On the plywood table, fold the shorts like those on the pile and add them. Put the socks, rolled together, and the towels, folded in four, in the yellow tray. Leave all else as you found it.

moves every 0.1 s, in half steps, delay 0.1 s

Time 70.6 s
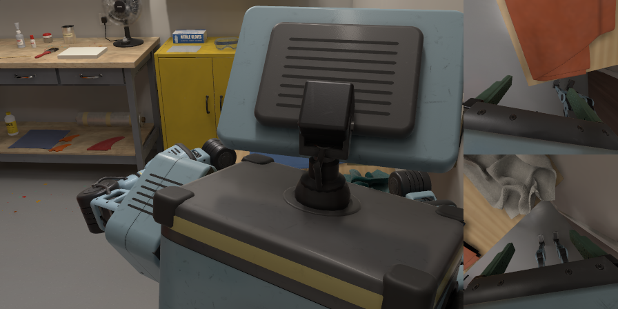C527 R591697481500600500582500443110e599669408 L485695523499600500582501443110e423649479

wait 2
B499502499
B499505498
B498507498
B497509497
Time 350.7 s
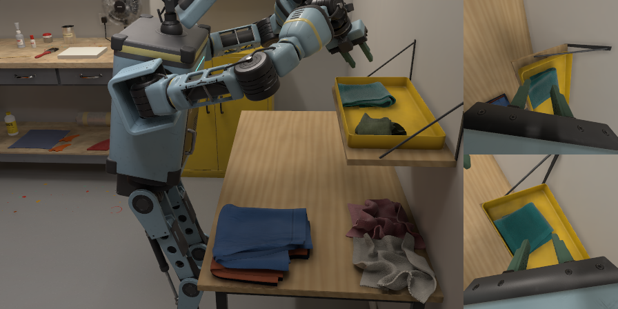C527 R593610608556580523579459454044e512597545 L581609656552582477567444451040e532610726

R494508501507532513500 L450510542520530496500e478494556
R495506503507534513500 L455514535519530494497e479496550
R495510507509536514500 L458530532520530496500e480506548
R496510509509534512500 L458540530520530496500e482516545
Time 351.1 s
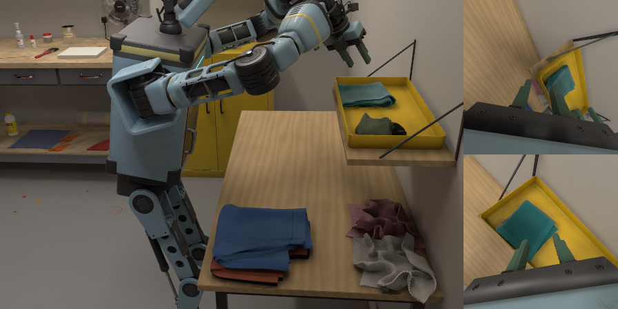C527 R592612609552584515568469433047e513595550 L571613664551583478551451430037e527609738

R496510511507534513500 L459550528521530493500
R497514513507534513500 L463556525521530493500
R495512515509534512500 L466560522519530494500
R495514515509536514503 L470566519519530494496
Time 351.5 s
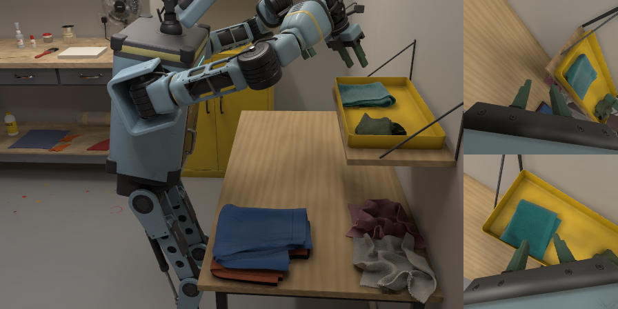C527 R591614611547588507550480416047e515594556 L562625670550584479531460413037e523615747

R496516517507534515500 L474568514519530494500
R497516515507534513500 L482566510520530496500
R495518513509534512500 L488572503520528496500
R495522513509534512500 L491578496517524494500
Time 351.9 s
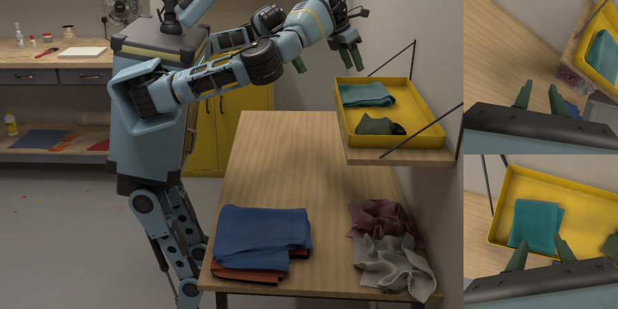C527 R590618615539592501528489405050e516594564 L558640672550585481509473404033e520622752

R495526513507532513500 L491584490515522494500e494532508
R494530512507530511500 L493590487513522495500e495534503
R492536512507528511500 L492596483513522495500e498538498
R492538512507526511500 L492596481515522494500
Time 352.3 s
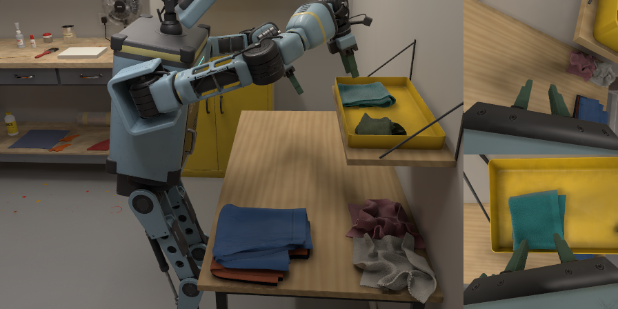C527 R589624618531595498506496400050e518597569 L556659669550585482491484402033e518630753

R494534510507526511500 L494588481515522494500
R495526505506526509500 L494578483515524494500
R497516503503516505500 L494564485515524494500
R498504502 L497546488513520495500
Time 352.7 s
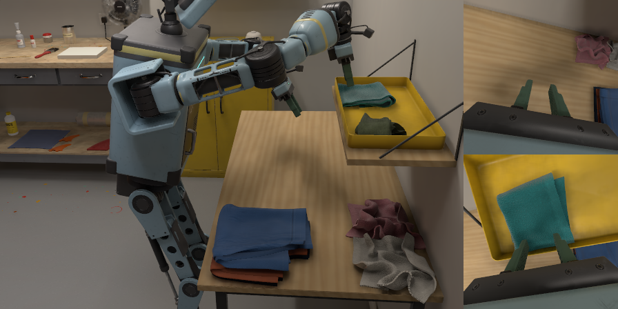C527 R587630619524597497489500401050e519600571 L555676666550585483474496404033e519638751

L499524494508512498500
R500500500500500500500
hold
L500500500500500500500
R500502498
R497514497e499502488
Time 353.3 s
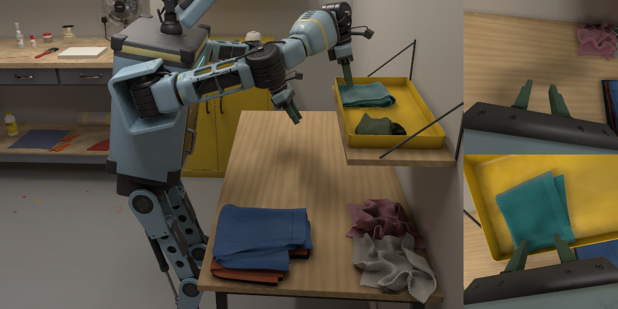C527 R587630619524597497489500401050e519600571 L555680665550585483468500405033e519639750

R495530495e499510480
R495538495
R495538495
R497536497
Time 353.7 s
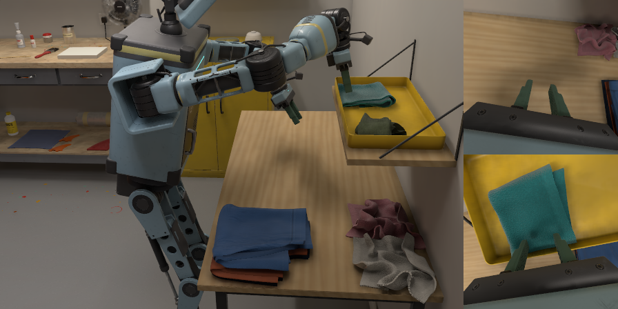C527 R586636618524597497489500401050e519603567 L555680665550585483468500405033e519639750

R500526500
R500520500
R500514500
R500512500
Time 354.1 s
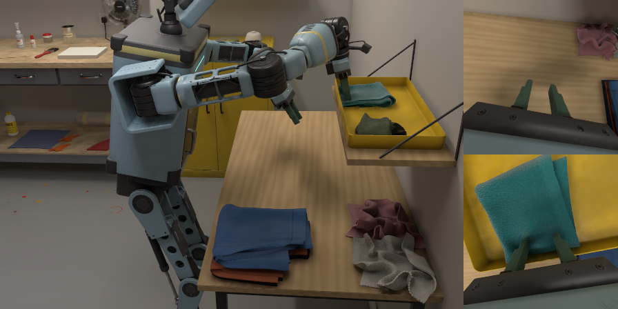C527 R586641618524597497489500401050e520605566 L555679665550585483468500405033e519639750

hold
hold
hold
R500510500500500502492
hold
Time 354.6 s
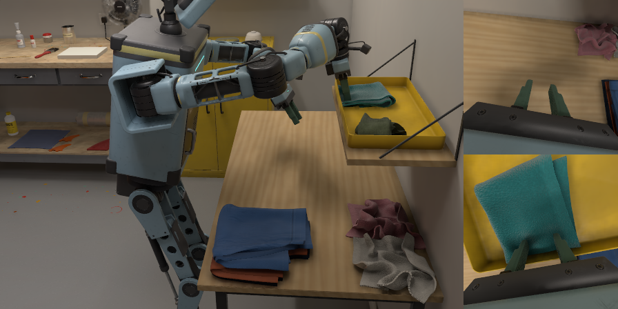C527 R586641618524597497489500401044e520605566 L555680665550585483468500405033e519639750

hold
hold
R500510500500500502492
hold
hold
